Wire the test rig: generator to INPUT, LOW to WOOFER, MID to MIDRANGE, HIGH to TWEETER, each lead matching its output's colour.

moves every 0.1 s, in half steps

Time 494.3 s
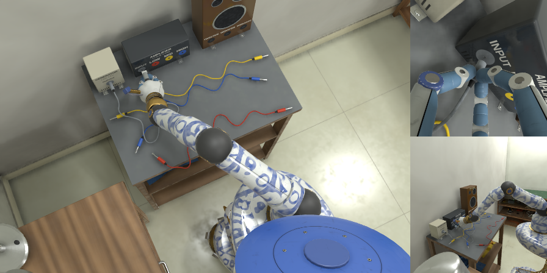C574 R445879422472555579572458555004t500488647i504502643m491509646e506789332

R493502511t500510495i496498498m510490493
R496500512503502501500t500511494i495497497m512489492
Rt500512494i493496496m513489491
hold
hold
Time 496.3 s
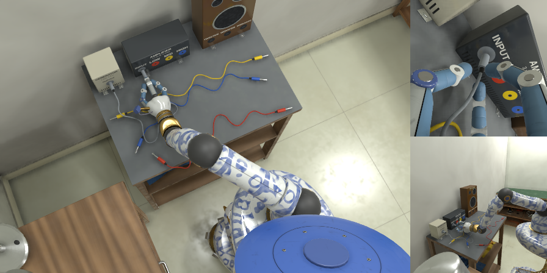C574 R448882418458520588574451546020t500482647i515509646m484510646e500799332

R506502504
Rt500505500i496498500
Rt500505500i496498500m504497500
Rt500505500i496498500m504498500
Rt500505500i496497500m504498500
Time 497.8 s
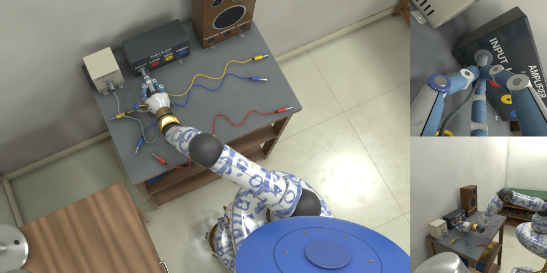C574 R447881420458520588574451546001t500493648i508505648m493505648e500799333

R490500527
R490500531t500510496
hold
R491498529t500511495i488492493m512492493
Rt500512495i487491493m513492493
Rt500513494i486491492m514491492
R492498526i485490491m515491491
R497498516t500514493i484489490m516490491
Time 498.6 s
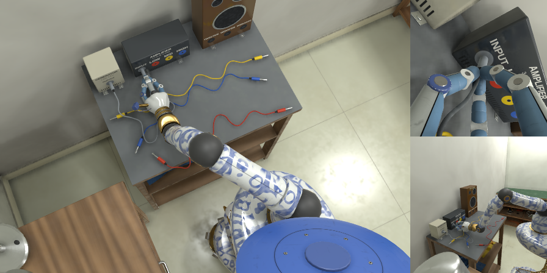C574 R446881420458520588574451547001t500493648i508506648m493505647e500800333

R502498506t500515492i483489489m517490489
R506498500t500513494i486491492m514492492
R507500495t500510496i489493495m510494495
R504500499t500511495i489493494m511493494
Rt500512494i487492492m512493493
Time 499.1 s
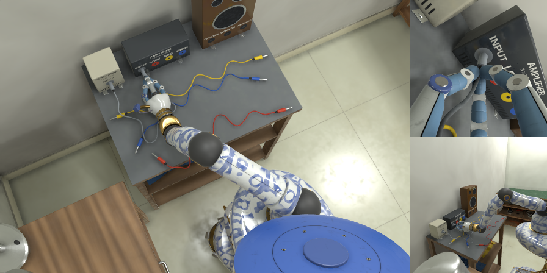C574 R447881419458520588574451546001t500493649i508505648m493505648e500799333

Rm513492492
Rt500514493i485491491m514491491
Rm515491491
Rt500507495i491494493m509495494
Rt500495497i502500497m497501497
Rt500487498i510505498m490506499
Rt500486499i511506499m488507500
R499498498
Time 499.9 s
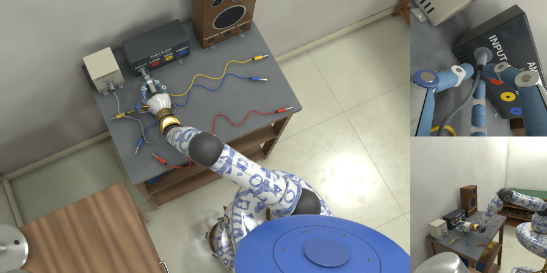C574 R448881419458520589574451546014t500484646i513507646m488507646e501799333

Rt500497500
Rm499501500
R502498499
R505494496
R511486490500502500500i499500500
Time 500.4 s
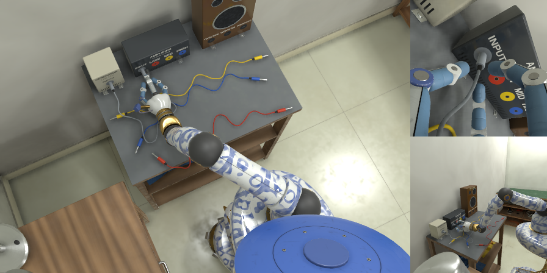C574 R448880419458520589574451546028t500478646i519511646m481511647e501798332

R521480488497510499500
R533476490495520498500
R545478497495530498500
R556480503493534498500
R567482510492536496500
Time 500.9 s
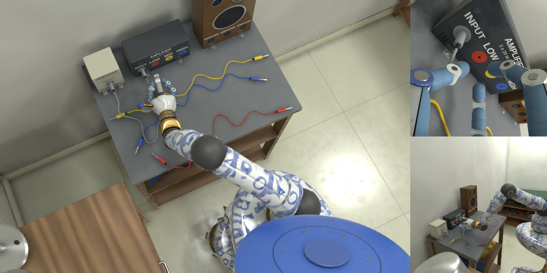C574 R459875417476524594581452533027t500478646i518511646m481511647e503790328

R574482516491538499500
R573486521491538499500
R574490523491538499500
R573492525493538498500
R573492527494538500500e509498514
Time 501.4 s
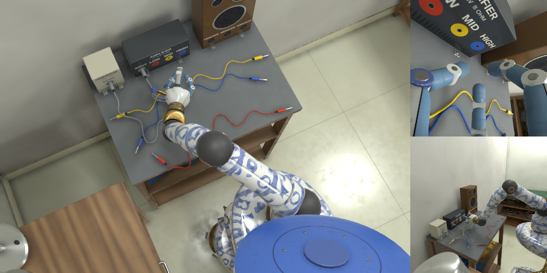C574 R480872423509532594588452507027t500478646i518511646m481511647e507786330

R574494529492538501500
R571496528492538503500
R572500530492538503500
R572502530492538503500
R573502531492536503500
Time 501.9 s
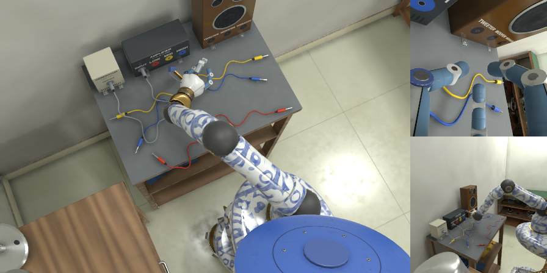C574 R500872430540539583586454480027t500478646i518511646m481511647e511787338

R573502531493536505500
R571504532493536505500
R571506532493536505500
R571510532496536506500
R571512532496536506500
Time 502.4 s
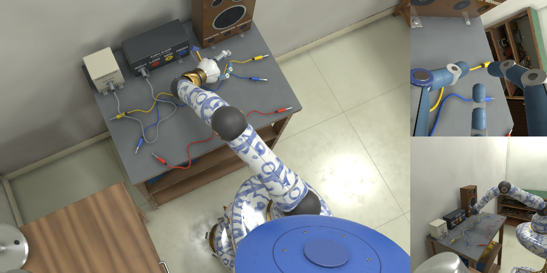C574 R521873439563546562577456454027t500478646i518511646m481511647e517792350

R569514533494536506500
R568518531496536506500
R561522529496536506500
R551522524496536508500
R541522519498534507500
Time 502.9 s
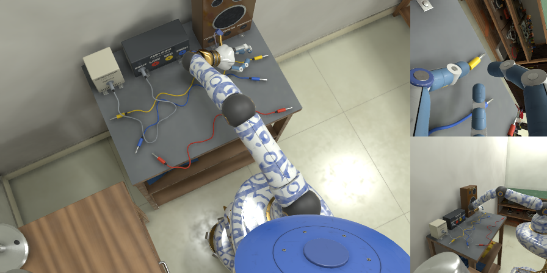C574 R538879446577553535560457432027t500478646i518511646m481511647e525805364

R531524515498534507500
R522522509498528507500
R515516505499520504500
R505508502501512502500
hold
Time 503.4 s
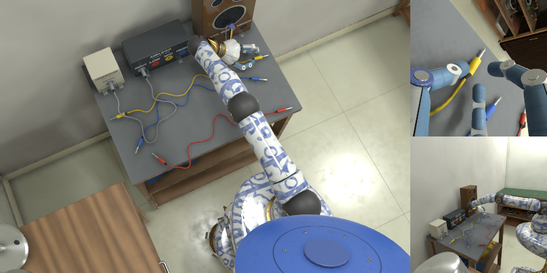C574 R544884448580558516545459420027t500478646i518511646m481511647e529821371

hold
hold
hold
R511504502500496500500
R523510505500494500500
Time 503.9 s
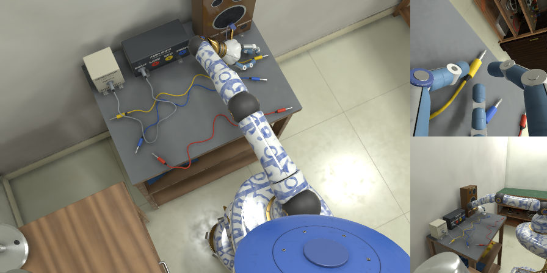C574 R545885448580557517546459421027t500478646i518511646m481511647e529820371

R523516505500494500500
R516520503500494500500
R508514499
R502504499
hold
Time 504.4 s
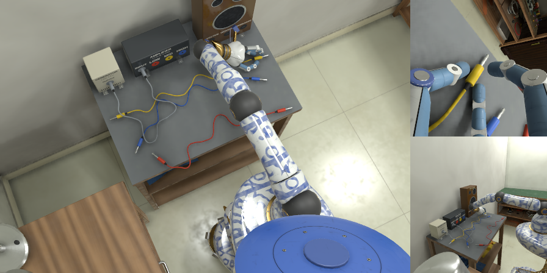C574 R548888449580557519548459423027t500479646i518511646m481511647e530817371

hold
R500504500t500501501i499499501m502498500
R500506500t500504501i497498501m504497500
R502508499i496498500m504497500
R502508499t500504500i495497500m504497500
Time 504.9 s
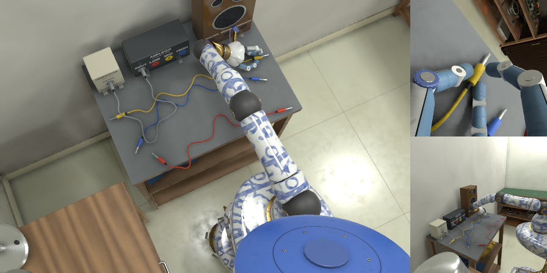C574 R548888449580557520549459423017t500485646i515509647m486509646e530818371

Rt500503500i495497499m504497500
R502502499t500501500i497498499m502498499
R502494499t500503498i495497496m505495496
R502486499t500505497i493496495m508493494
R499474498t500505498i496497498m506495497
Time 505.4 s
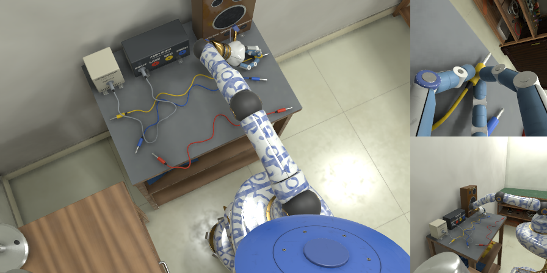C574 R548887449580557519548459423008t500486645i507504643m489508645e531817371

R499466496t500503499i500500501m502497499e494472489
R496464495t500502500i503502502m500497500
R495470493
R496476495
R499484496t500503498m502496498
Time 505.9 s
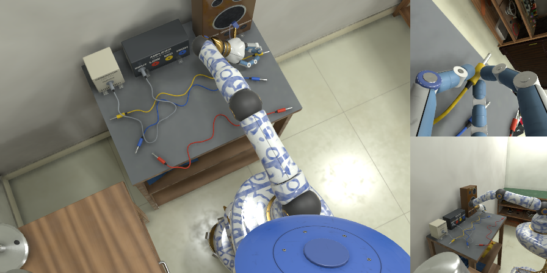C574 R547879448579557519549459423011t500486646i510506644m488508646e530810369

hold
hold
hold
R500498500500488500500
R500494500501478497500
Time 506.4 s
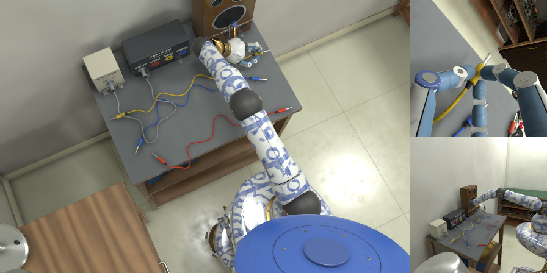C574 R547878448578557524553459426011t500486646i510506644m487508646e530807368

R502492499501470497500t500504499i499499500m503497499
R501494502501464497500t500503499
R499492503501462497500
R499492504501464497500t500503499m504496498
R498492507500464500500m503496498
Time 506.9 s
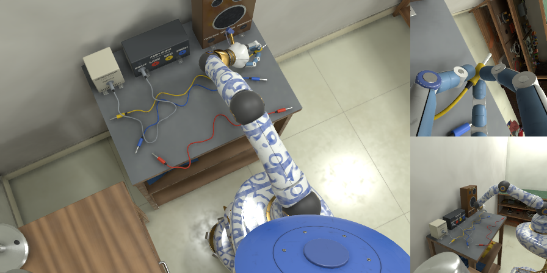C574 R547876449568554550573458446010t500486646i509505644m488508646e529793361

R500494511500462500500
R500496511502462499500
R500496511502464499500
R498496511500464500500
R500498513500462500500
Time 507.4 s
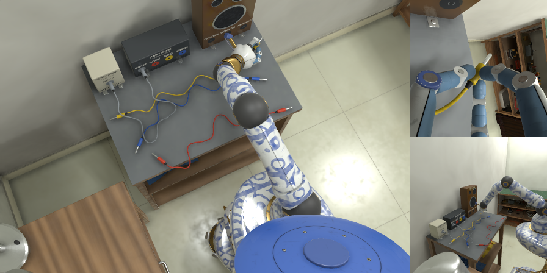C574 R546875453546553571587458475010t500486646i509505644m488508646e530784355

R500500513500462500500
R498500513500462500500t500504498i499500500m504496498
R498502513500462500500t500503498i500501500m503497498
R500502513498462501500t500504498i499500499m504496498
R500504511498462501500i499499499m505495497
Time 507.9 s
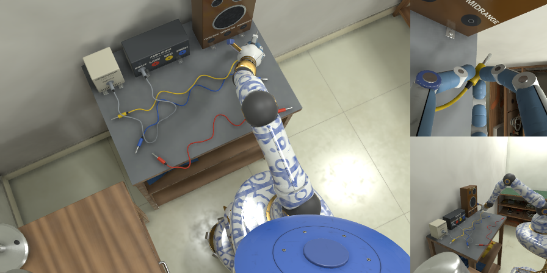C574 R545876457519554582590457507009t500487646i508505644m488508646e536779355

R498504513498462501500t500505498i498498499m506495497
R496504514499462503500t500506498i497498499m506494497
R496504514499462503500t500507497i497498498m507494496
R498502513496460501500m507493496
R498502511496460501500i498499499
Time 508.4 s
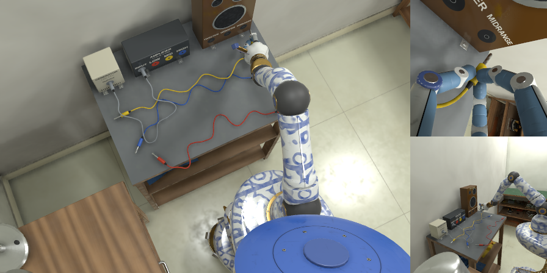C574 R544878460490557582582458539006t500487646i505503642m488508646e557777362

R500502511498460501500
R501500510498462501500
R501498508499468503500
R500498506499476503500
R500496506500486500500
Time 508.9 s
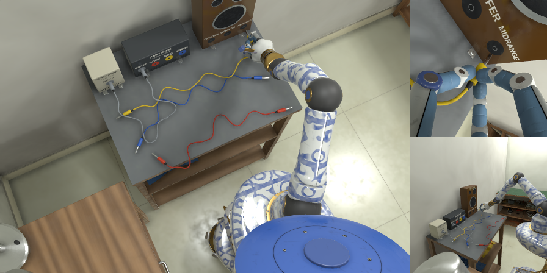C574 R543879461468558575568459561005t500487646i504503642m488508646e579780365

hold
R500498500501498502500t500504498i502501501m504494497
hold
Rt500503499i504502502m502495498
Ri502502501
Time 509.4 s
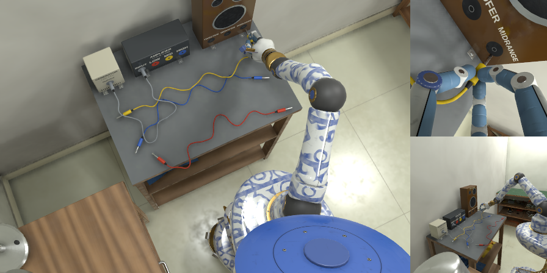C574 R543878461467558574568460562008t500487646i507504643m488508646e581780365

R494498508t500504498i501500500m504494497
R490498514i499500500
R491498512
Rt500505498
R500498500
hold
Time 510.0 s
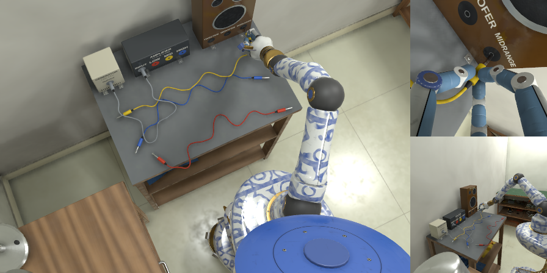C574 R542878463467558574568460562008t500487646i507504644m487508646e581781366

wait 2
R500500500
R499502503
R499504504
R500504506
R499502509499496498500
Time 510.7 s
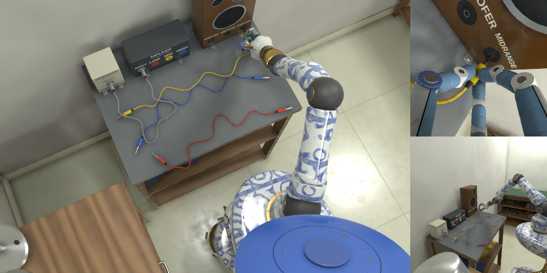C574 R541879465467558574567459562008t500487646i507504644m487508646e581782367

R496498514497494497500m505496498
R494496524497494499500
R492498526
R493498517500498500500t500505497i499499499m506495497
Rt500506497i498498499m507494496
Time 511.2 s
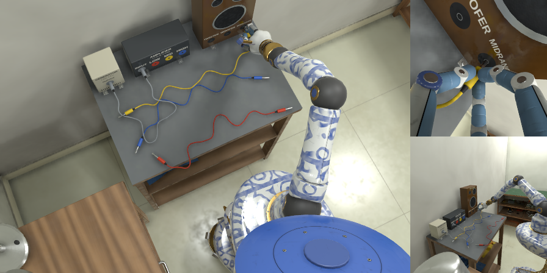C574 R540878469465560572564460565007t500487646i506504643m487507646e584786368

Rt500507496i497498497m509494495
R498500505t500508496i496497497m511494494
Rt500510495i495497497m513493493
R494500508m513492493
R492500513t500510495i496498498m512491493
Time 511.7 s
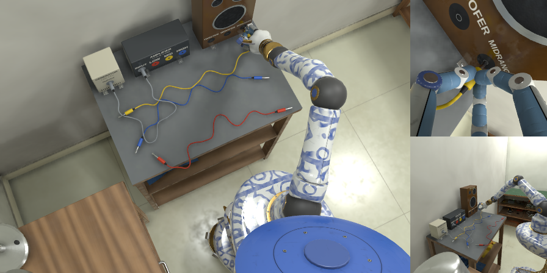C574 R540878469465560572564460565002t500488645i503501641m490507645e584786369

R492500513
R493502511
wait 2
Rt500508497i498498499m508493496
Rt500503499i499499500m503498499
Rt500499500i501500500m499500500
Ri501501500m499501500
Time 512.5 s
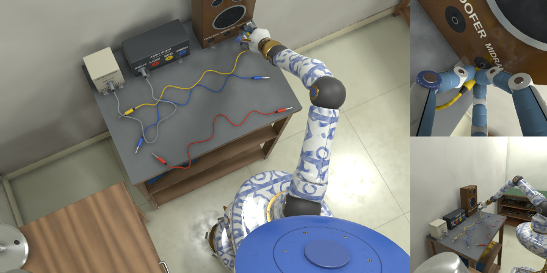C574 R539878470465560572564460565004t500487645i503501641m489508646e584787369

Rt500498500i502501500m498501500
Rt500498500i503502500m498501500
Rt500494500i507504501m495502500
Rt500493501i510506504m493502501
Ri510506505
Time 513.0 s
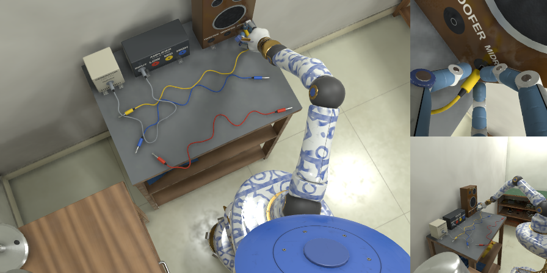C574 R539878471465560572564460565019t500480646i511506643m483510646e583788370

Ri508505504
Ri505503502
R500498500i503502501
R500494500
R497486497
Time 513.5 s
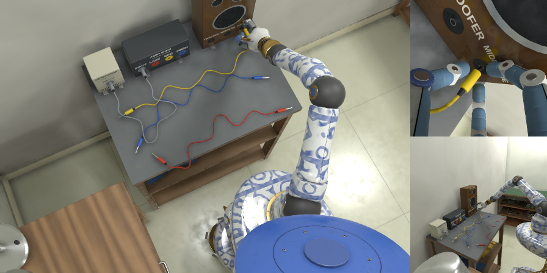C574 R539878471465560572564460565026t500479646i517510646m481511646e583787369

R492478490500498500500i502501500
R480472480505490502500
R468470471511482507500i501500500
R454474461516476509500e536498489
R441476453517470513500e538506493
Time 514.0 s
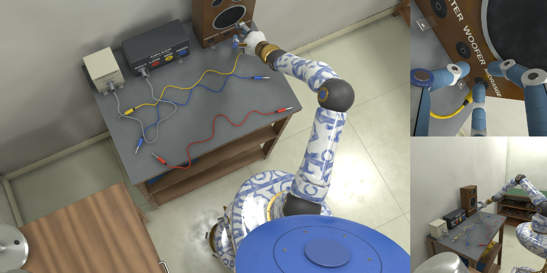C574 R530870463452551571556456570027t500479646i519511646m481511646e588784366

R432480446515468514500e540514499
R426484441515466514500e537522504
R422488441514466514500
R419494440511468513500
R420496441509468514500
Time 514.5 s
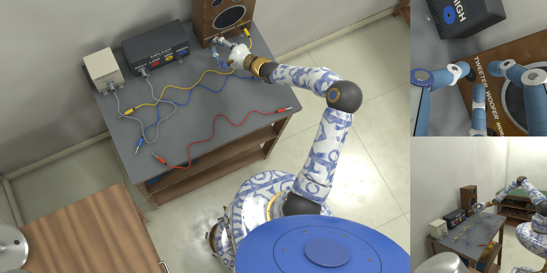C574 R508867447427536558539453579027t500479646i519511646m481511646e595788367

R420498441508466512500
R420500441506466511500
R418500442503466509500
R418504442502466506500
R420506441501468502500
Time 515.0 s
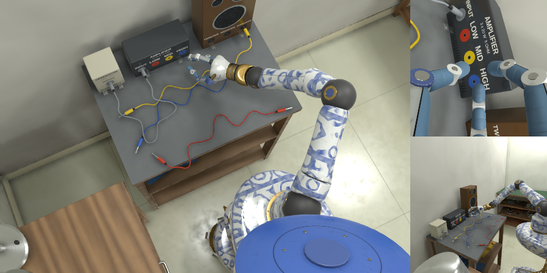C574 R486867430410528534517451586027t500479646i519511646m481511646e594798372

R420506441500468500500
R418508442499468498500
R419512444499468496500
R420514443498468494500
R420516443499468492500
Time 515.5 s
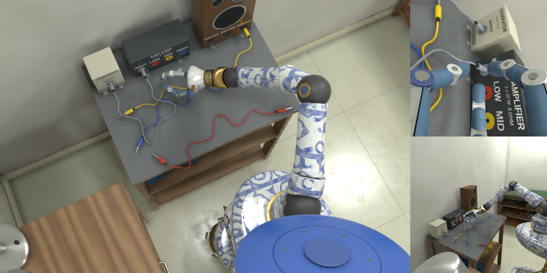C574 R463870413405531505489452587027t500479646i519511646m481511646e577799376

R419518444500468487500
R419522446501468485500
R422524449501468485500e404508492
R431528455503468484500e406514487
R440530462504470482500e409518483
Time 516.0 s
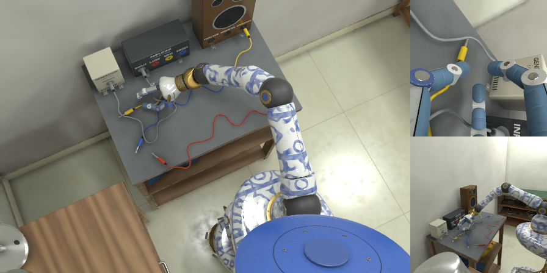C574 R443877399413544477457455578027t500479646i519511646m481511646e551800374

R451532471506470481500
R465530479506470481500
R476528487507474483500
R487522492506482487500
R494512496504490494500
